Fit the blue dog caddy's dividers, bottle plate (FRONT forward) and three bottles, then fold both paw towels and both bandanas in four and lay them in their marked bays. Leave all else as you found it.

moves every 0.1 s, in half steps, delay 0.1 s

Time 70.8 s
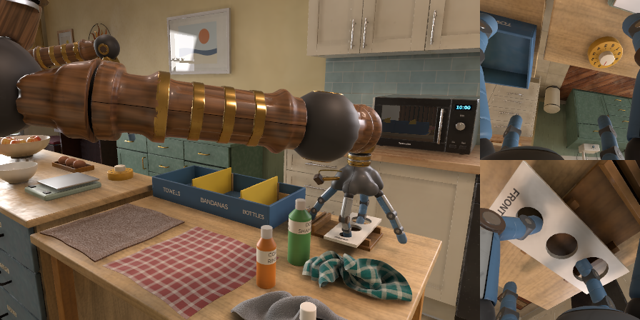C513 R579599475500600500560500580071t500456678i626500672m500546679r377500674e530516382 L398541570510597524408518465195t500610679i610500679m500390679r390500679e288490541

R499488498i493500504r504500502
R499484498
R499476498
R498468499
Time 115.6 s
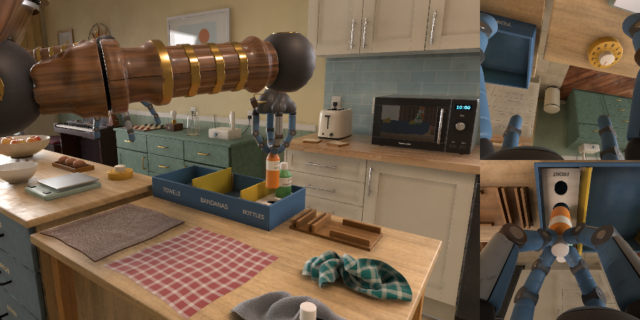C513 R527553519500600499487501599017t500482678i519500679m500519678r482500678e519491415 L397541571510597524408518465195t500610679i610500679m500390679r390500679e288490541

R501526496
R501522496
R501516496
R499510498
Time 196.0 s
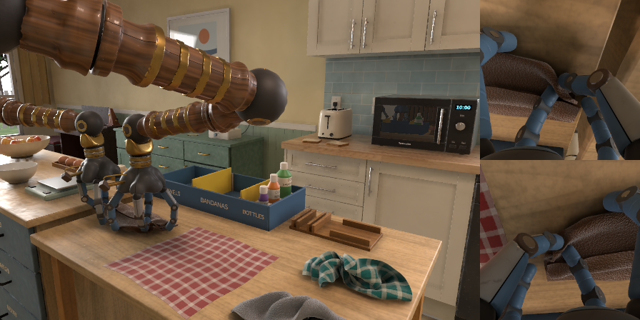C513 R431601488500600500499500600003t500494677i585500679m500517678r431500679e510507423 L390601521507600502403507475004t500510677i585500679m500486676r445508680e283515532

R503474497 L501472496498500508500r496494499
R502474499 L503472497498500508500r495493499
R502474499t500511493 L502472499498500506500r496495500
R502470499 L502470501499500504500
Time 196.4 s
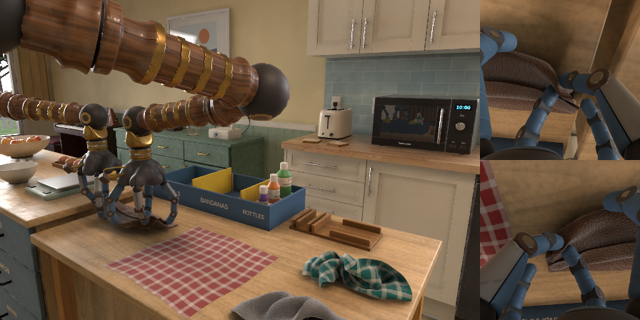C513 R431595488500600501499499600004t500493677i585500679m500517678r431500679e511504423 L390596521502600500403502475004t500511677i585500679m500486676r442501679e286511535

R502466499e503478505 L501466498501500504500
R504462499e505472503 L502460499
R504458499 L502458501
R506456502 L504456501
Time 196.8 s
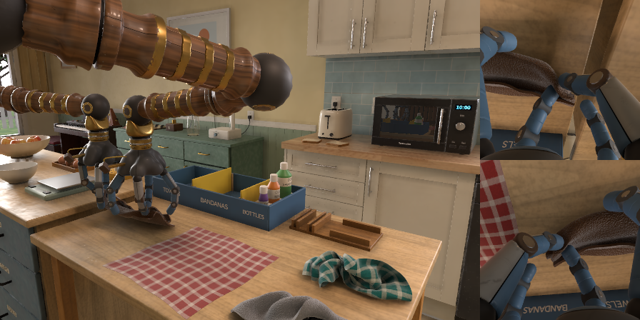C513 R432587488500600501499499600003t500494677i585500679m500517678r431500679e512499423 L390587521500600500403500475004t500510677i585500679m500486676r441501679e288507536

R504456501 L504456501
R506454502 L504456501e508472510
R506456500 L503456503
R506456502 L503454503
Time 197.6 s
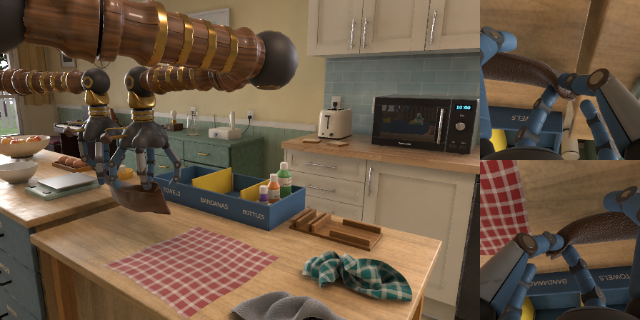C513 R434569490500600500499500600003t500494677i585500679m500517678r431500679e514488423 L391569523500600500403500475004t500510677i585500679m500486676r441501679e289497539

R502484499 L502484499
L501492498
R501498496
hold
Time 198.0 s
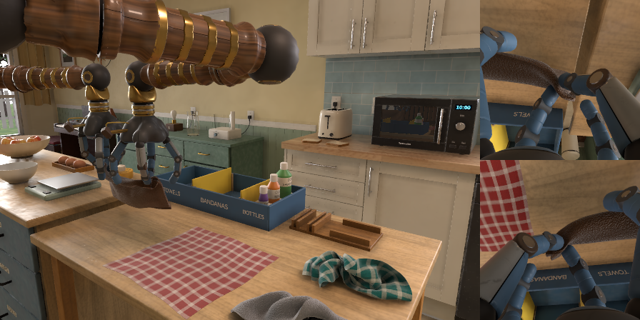C513 R435567490500600500499500600003t500494677i585500679m500517678r431500679e514488423 L392568523500600500403500475004t500510677i585500679m500486676r441501679e289496540

hold
hold
hold
hold
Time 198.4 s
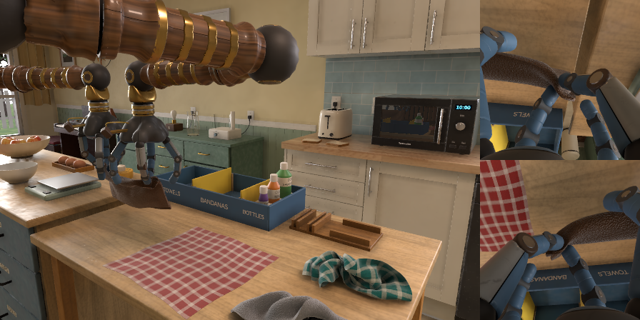C513 R434567490500600500499500600003t500494677i585500679m500517678r431500679e514488423 L392568523500600500403500475004t500510677i585500679m500486676r441501679e289496540

hold
hold
hold
hold
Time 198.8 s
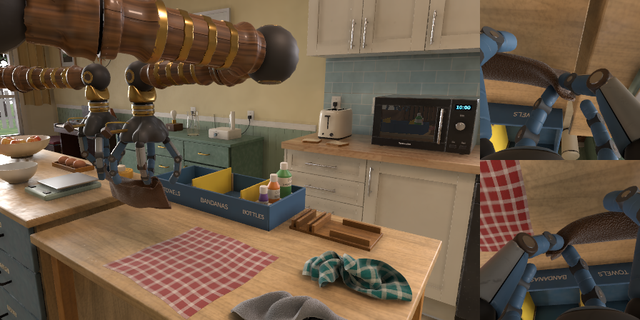C513 R434567490500600500499500600003t500494677i585500679m500517678r431500679e514488423 L392568523500600500403500475004t500510677i585500679m500486676r441501679e289496540

hold
hold
hold
R499502496 L501500496
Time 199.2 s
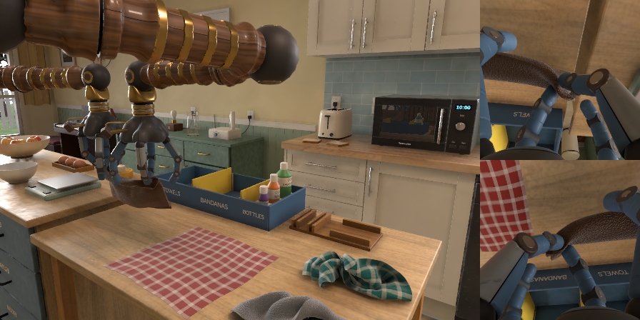C513 R434567490500600500499500600003t500494677i585500679m500517678r431500679e514488423 L392568523500600500403500475004t500510677i585500679m500486676r441501679e289496540

R500506494 L500504494
R498512491 L498512491
R497518489 L497518489
R495522488 L497522487500500500500
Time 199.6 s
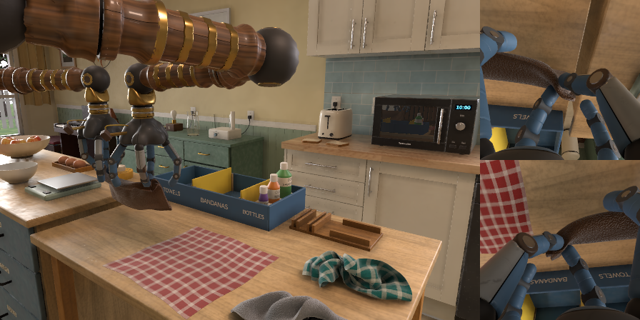C513 R434570489500600500499500600003t500494677i585500679m500517678r431500679e514489423 L391570522500600500403500475004t500510677i585500679m500486676r441501679e289498539

R495524486 L498526485
R494526484 L494526482
R492526483 L492524481
R490524483 L491522481e497508497
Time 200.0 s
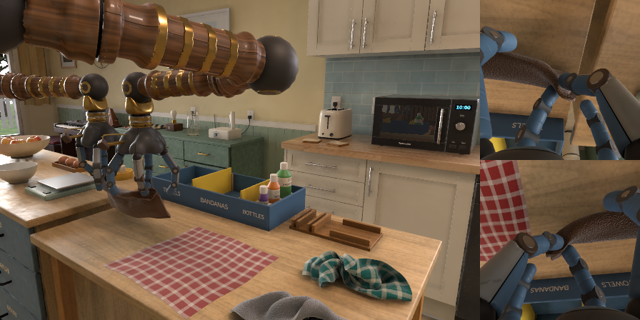C513 R432576486500600500499500600003t500494677i585500679m500517678r431500679e514493422 L390576519500600500403500475004t500510677i585500679m500486676r441501679e288502538

R489522480 L489522480
R489522479e498510499 L489522480
R489522479 L489522479
R489522479 L489520479
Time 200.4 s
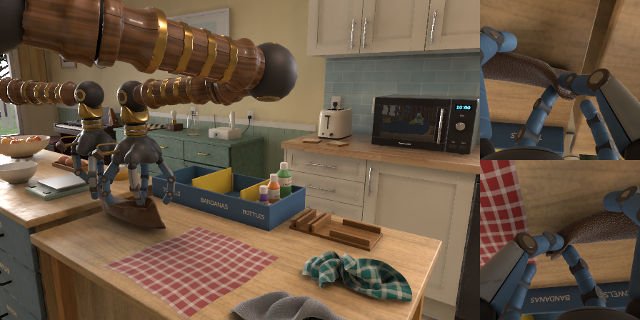C513 R430581482500600500499500600003t500494677i585500679m500517678r431500679e514496422 L388582515500600500403500475004t500510677i585500679m500486676r441501679e286504537

R489522479 L489520480
R489522480 L489522480
R489522480 L487522478
R487522480 L487520478
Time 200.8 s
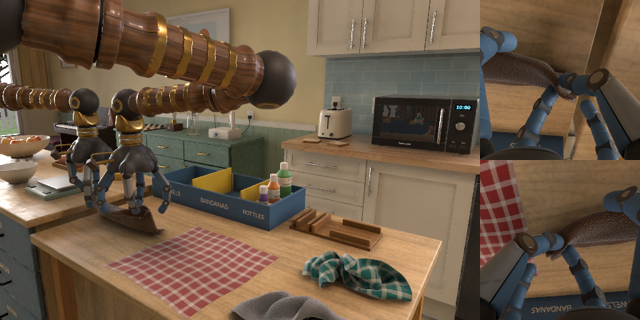C513 R427587479500600500499500600003t500494677i585500679m500517678r431500679e513500421 L385587511500600500403500475004t500510677i585500679m500486676r441501679e284507535

R487520480 L489522480
R489520479 L489522480
R489522479e496510501 L487520478
R487522478 L487518478
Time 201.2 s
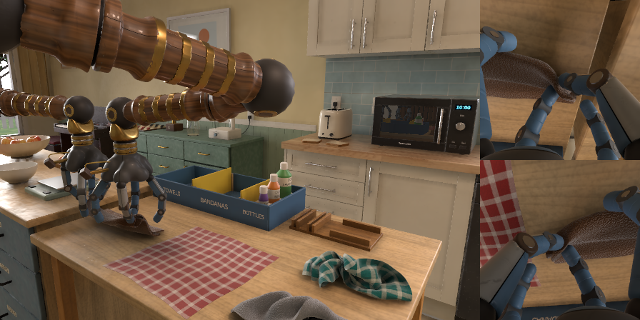C513 R425591475500600500499500600003t500494677i585500679m500517678r431500679e512503421 L383591508500600500403500475004t500510677i585500679m500486676r441501679e283510533

R487520478 L487520478
R485520477 L487520478
R485518477 L485518477
R486516476 L485516477
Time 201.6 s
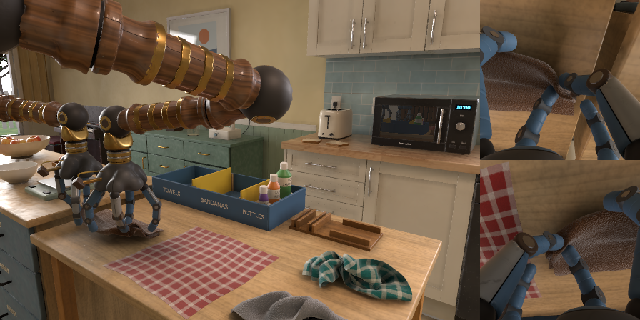C513 R421596470500600500499500600003t500494677i585500679m500517678r431500679e511507421 L379596503500600500403500475004t500510677i585500679m500486676r441501679e280513531

R486516476 L486516476
R483516477 L484516475
R483516477 L483514477
R487514480 L485514477
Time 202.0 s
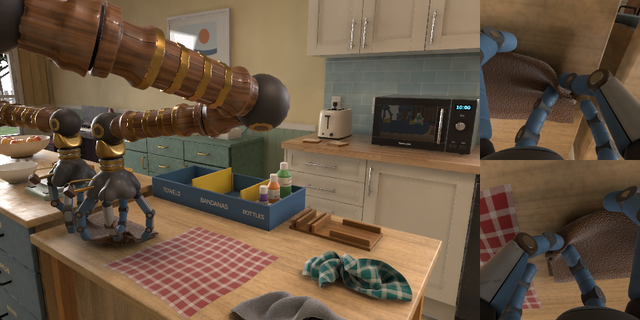C513 R418600466500600500499500600003t500494677i585500679m500517678r431500679e510511421 L376600498500600500403500475004t500510677i585500679m500486676r441501679e277516528

R489512480e495504505 L489512480
R491508485e497502503 L491508485
R494504490 L494502492
L497500495
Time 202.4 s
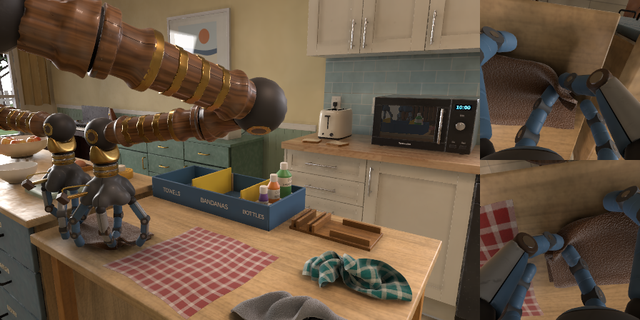C513 R416602463500600500499500600003t500494677i585500679m500517678r431500679e509512421 L374602495500600500403500475004t500510677i585500679m500486676r441501679e276517527

hold
L501500498
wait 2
R501504498 L501502498
R501506498 L501504498
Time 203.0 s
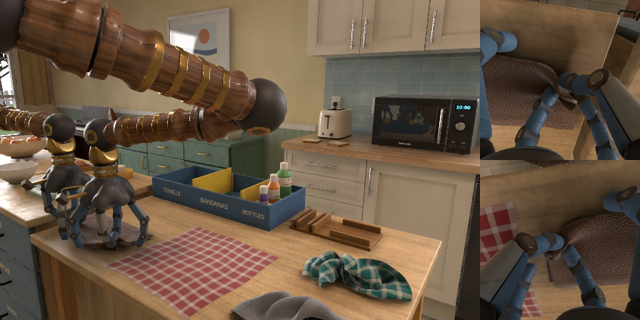C513 R416602463500600500499500600003t500494677i585500679m500517678r431500679e509512421 L374603495500600500403500475004t500510677i585500679m500486676r441501679e276517527

hold
hold
Rt500491502m500501501
Rt500488503
Rt500488503
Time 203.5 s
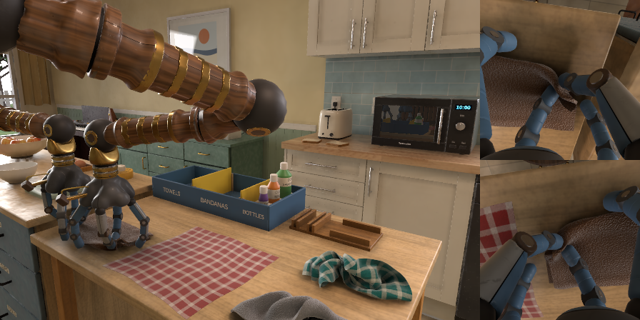C513 R416603463500600500499500600009t500487678i585500679m500516678r431500679e509512421 L374603495500600500403500475004t500510677i585500679m500487676r441501679e276517527

Rt500488502
Rt500488502
Rt500488501
Rt500488501
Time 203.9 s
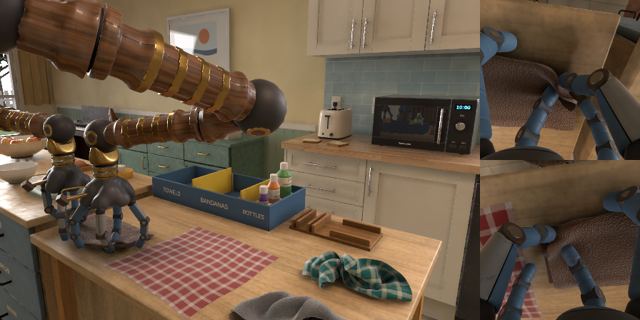C513 R416603463500600500499500600022t500475680i585500679m500516678r431500679e509512421 L374603495500600500403500475004t500510677i585500679m500486676r441501679e276517527

R501502496t500489499
Rt500491498
Rt500489499
Rt500488500
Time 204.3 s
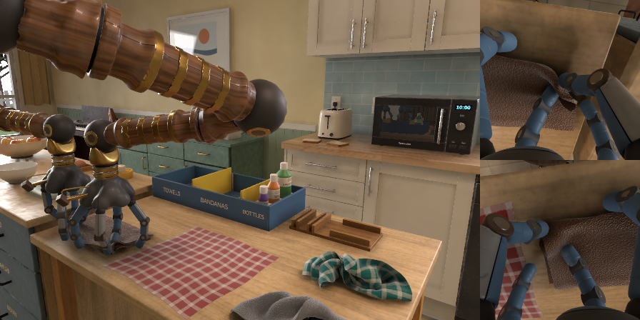C513 R416603463500600500499500600034t500462678i585500679m500516678r431500679e509512421 L374603495500600500403500475004t500510677i585500679m500487676r441501679e276517527

hold
hold
Lt500509499m500496503
hold
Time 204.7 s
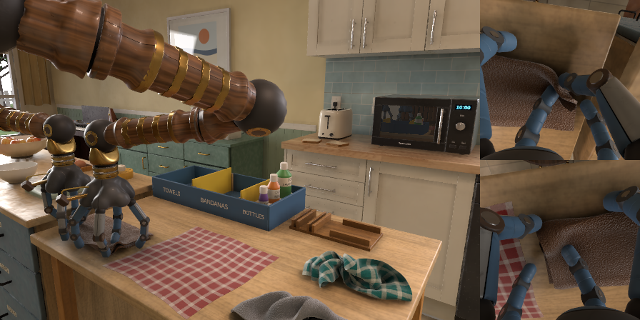C513 R416603463500600500499500600043t500453679i585500679m500516678r431500679e509512421 L374603495500600500403500475006t500512677i585500679m500487676r441501679e276517527

Lt500509499
Lt500509499
Lt500511501
Lt500513502
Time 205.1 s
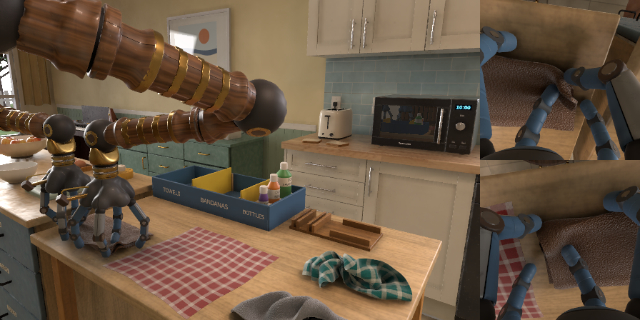C513 R416603463500600501499499600043t500453679i585500679m500516678r431500679e509512421 L374603495500600500403500475020t500525676i585500679m500485678r441501679e276517527

Lt500516503
Lt500516502
Lt500513501
hold
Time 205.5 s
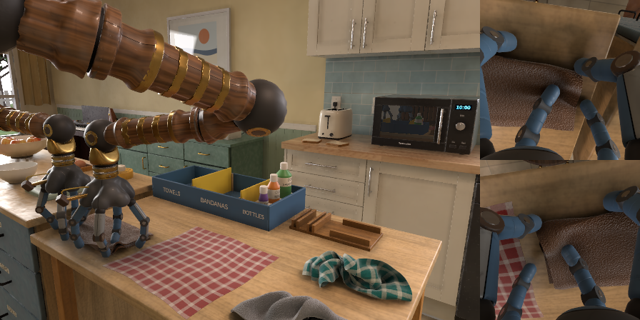C513 R416603463500600501499499600043t500453679i585500679m500516678r431500679e509512421 L374603495500600500403500475039t500544679i585500679m500486678r441501679e276517527

hold
hold
R501496498 L501496498
R501492498 L501492498
R501482498 L501482498
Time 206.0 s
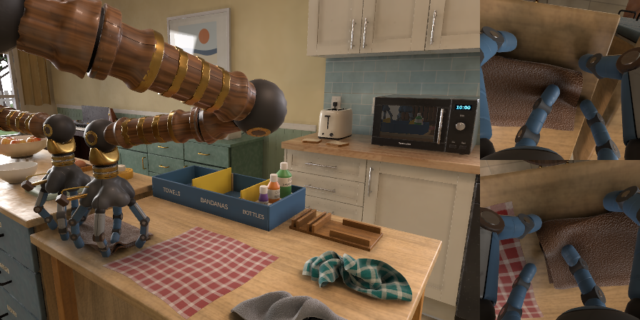C513 R416602463500600500499500600044t500453679i585500679m500516678r431500679e509512421 L374602495500600500403500475043t500547679i585500679m500485678r441501679e276517527

R501472498 L501472498
R501466498 L501466498
R501462498 L501462496e505478512
R501460498 L501460496
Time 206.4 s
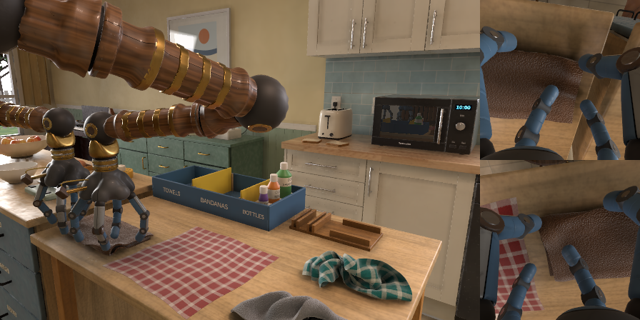C513 R416597463500600500499500600044t500453679i585500679m500517679r431500679e510510421 L374598496500600500403500475045t500547679i585500679m500483679r441501679e276515528

R501462498 L501462498
R501466496e502476507 L502464499
R501470498 L502470499
R501478498 L501478498
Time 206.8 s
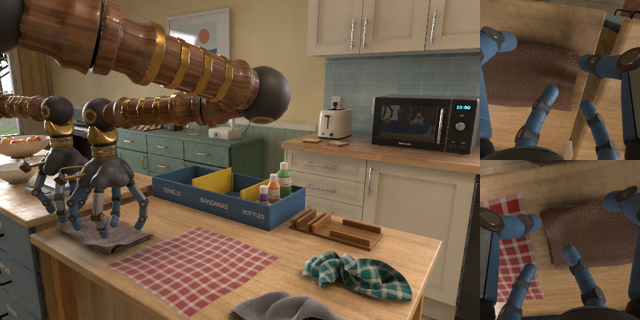C513 R416588463500600500499500600044t500453679i585500679m500517679r431500679e511504422 L374588496500600500403500475045t500547679i585500679m500483679r441501679e276510530

R501488498 L501488498
L501494496
hold
hold
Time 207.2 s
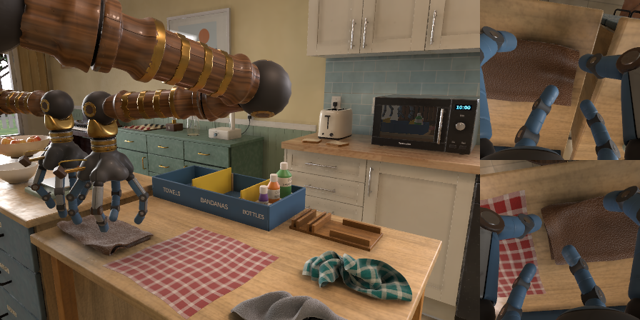C513 R416586463500600500499500600044t500453679i585500679m500517679r431500679e511503423 L374586496500600500403500475045t500547679i585500679m500483679r441501679e277509531

hold
R508496494 L503498497500502500500
R517492492500502500500 L505498497500506500500
R532488488500504500500 L512498495500514500500
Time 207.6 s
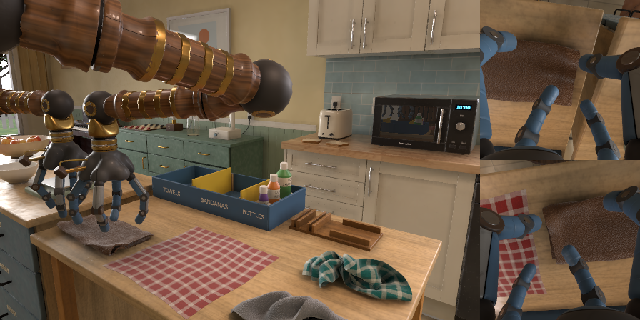C513 R417586463500600500499500600044t500453679i585500679m500517679r431500679e512503422 L374586496500600500403500476045t500547679i585500679m500483679r441501679e277509531

R546484483500506500500 L519498492500518500500
R559480480500508500500 L523498492500522500500
R568478479500510500500e540472436 L525500492500526500500
R568478477500510500500e538468434 L527500493500528500500
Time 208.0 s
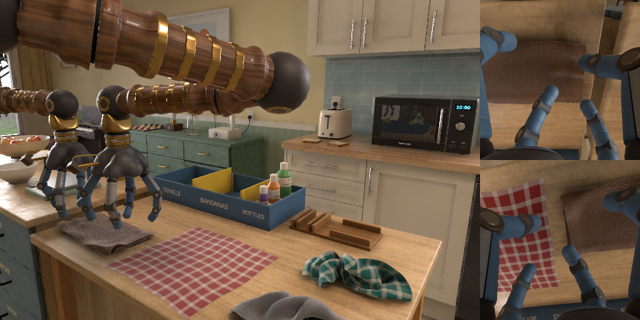C513 R430582459500600500506500600044t500453679i585500679m500517679r431500679e520499409 L379586495500600500400500494045t500547679i585500679m500483679r441501679e284507535

R568478477500508500500 L527500491500528500500
R569482475500508500500 L525502490500526500500
R569486473500510500500 L525504490500526500500
R570492471499512498500 L527506491500526500500
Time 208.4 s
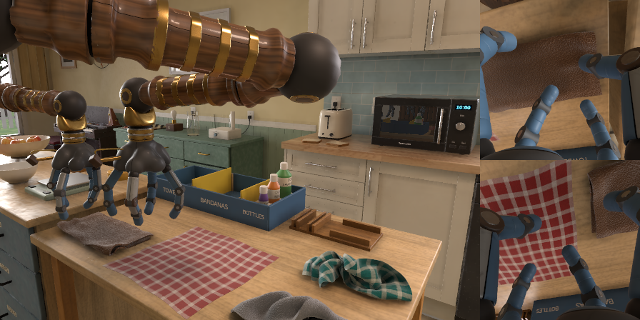C513 R445578454499600501512499599044t500453679i585500679m500517679r431500679e528494391 L385587493500600499401500514045t500547679i585500679m500483679r441501679e292506538

R570496471499514498500e522480425 L528506489502526499500
R568502470500514500500e519480420 L526508488501526498500
R568506470500514500500e515488419 L524510488500526500500
R568508468501514498500e508496423 L524512488500524500500
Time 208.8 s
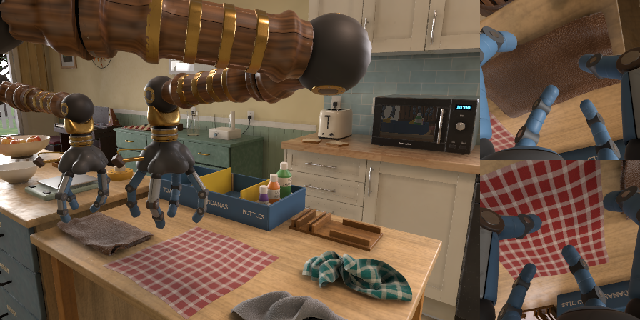C513 R461578448499600500523500597044t500453679i585500679m500517679r431500679e532490374 L391589491500600500406500534045t500547679i585500679m500483679r441501679e301505541

R568508468501512498500e505494425 L526512488500524500500
R566508470500512500500e502492428 L526512486500526500500
R564508469500514500500e502488430 L526512488500526500500
R559506472500514500500e499488440 L521510489501522498500
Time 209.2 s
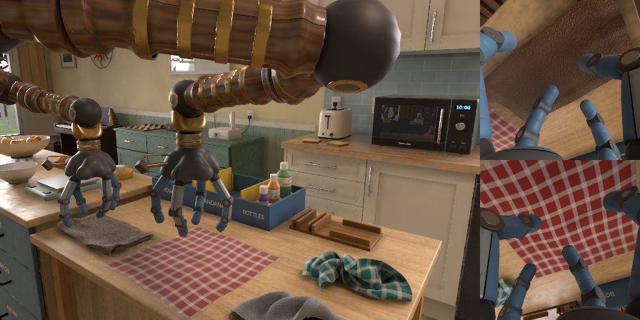C513 R476580441499600501532500595044t500453679i585500679m500517679r431500679e533488357 L397592489499600500414499552045t500547679i585500679m500483679r441501679e310505543

R550504476498510499500e498494454 L517508490501518498500
R536502483499506498500 L512506493500512500500
R519502491501504498500 L507504496500508500500
R507500496
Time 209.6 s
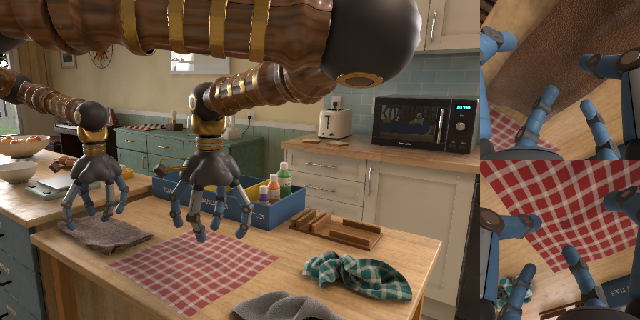C513 R484581438500600500538500593044t500453679i585500679m500517679r431500679e532487348 L400594487499600500420499560045t500547679i585500679m500483679r441501679e315505543

hold
hold
hold
hold
